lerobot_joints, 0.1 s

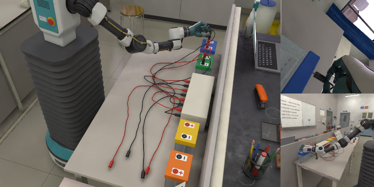R joints 25 37 47 -86 -35 34, 535 -692 172, -3 -100 6, 100 -2 8, 0, tips 18 36 106, 19 54 109, 6 44 67, -10 41 60, -22 40 55. Torso joints 333. Base. Camera -954 -1051 1019, 64 37 -67, 50 -87 0
{"j1.pos": 25.5, "j2.pos": 36.5, "j3.pos": 47.0, "j4.pos": -86.2, "j5.pos": -34.9, "j6.pos": 33.9, "grip.pos": 0, "thumb_x.pos": 17.5, "thumb_y.pos": 36.2, "thumb_z.pos": 106.3, "index_x.pos": 19.4, "index_y.pos": 54.2, "index_z.pos": 108.6, "middle_x.pos": 6.4, "middle_y.pos": 43.5, "middle_z.pos": 67.3, "ring_x.pos": -9.7, "ring_y.pos": 41.2, "ring_z.pos": 59.9, "little_x.pos": -21.6, "little_y.pos": 40.4, "little_z.pos": 54.6, "t1.pos": 332.8, "forward.pos": 0.0, "left.pos": 0.0, "turn_left.pos": 0.0}

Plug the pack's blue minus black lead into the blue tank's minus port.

{"j1.pos": 25.6, "j2.pos": 36.3, "j3.pos": 45.8, "j4.pos": -87.7, "j5.pos": -34.9, "j6.pos": 35.6, "grip.pos": 0, "thumb_x.pos": 17.3, "thumb_y.pos": 38.9, "thumb_z.pos": 105.1, "index_x.pos": 19.1, "index_y.pos": 51.3, "index_z.pos": 106.3, "middle_x.pos": 6.4, "middle_y.pos": 43.5, "middle_z.pos": 67.0, "ring_x.pos": -9.8, "ring_y.pos": 41.2, "ring_z.pos": 59.9, "little_x.pos": -21.3, "little_y.pos": 40.4, "little_z.pos": 54.8, "t1.pos": 332.8, "forward.pos": 0.1, "left.pos": 0.0, "turn_left.pos": 0.0}
